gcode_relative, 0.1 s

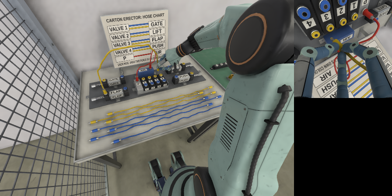R 556 -44 149, 43 49 -76, 46 60 65, 9, tips 0 -17 147, 10 2 145, -9 3 145. Base. Head -17 53. Camera 52 188 553, 58 -18 -80, -29 -96 0

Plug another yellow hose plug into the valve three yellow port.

G91 G1 X2.0 Y2.6 Z-5.5 A0.3 B0.2 C-0.2 S0.0
